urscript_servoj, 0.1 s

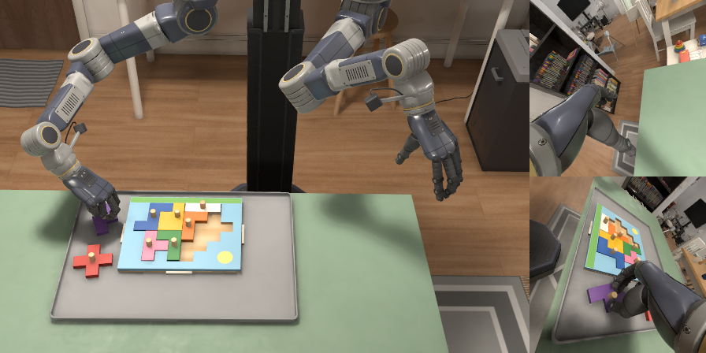R joints 76 66 -81 63 101 -83 -86, 429 -427 841, 0 0 -100, 38 93 0, 23, tips 15 28 125, 24 65 126, 6 66 125, -10 40 66, -22 39 59. L joints -29 83 49 79 -68 -92 -5, 573 271 1119, 0 0 -100, -82 -57 0, 96, tips 15 12 123, 21 -106 124, 4 -106 125, -13 -107 122, -28 -104 102. Torso joints 557. Base. Camera 1437 -70 1990, -70 2 -71, 1 100 3
servoj([1.3328, 1.1442, -1.4222, 1.0942, 1.7661, -1.4495, -1.4956]) # right
rq_move(195) # right
set_thumb([0.015, 0.028, 0.125]) # right
set_index([0.024, 0.065, 0.126]) # right
set_middle([0.006, 0.066, 0.125]) # right
set_ring([-0.010, 0.040, 0.066]) # right
set_little([-0.022, 0.039, 0.059]) # right
servoj([-0.5049, 1.4448, 0.8617, 1.3726, -1.1953, -1.6010, -0.0853]) # left
rq_move(0) # left
set_thumb([0.015, 0.012, 0.123]) # left
set_index([0.021, -0.106, 0.124]) # left
set_middle([0.004, -0.106, 0.125]) # left
set_ring([-0.013, -0.107, 0.122]) # left
set_little([-0.028, -0.104, 0.102]) # left
set_torso([0.557])
set_base([0.000, 0.000, 0.0000])

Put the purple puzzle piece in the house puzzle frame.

servoj([1.3328, 1.1278, -1.4265, 1.0838, 1.7552, -1.4395, -1.5109]) # right
rq_move(220) # right
set_thumb([0.015, 0.033, 0.125]) # right
set_index([0.024, 0.059, 0.126]) # right
set_middle([0.006, 0.061, 0.125]) # right
set_ring([-0.010, 0.040, 0.067]) # right
set_little([-0.021, 0.039, 0.059]) # right
set_base([0.000, 0.000, -0.0001])
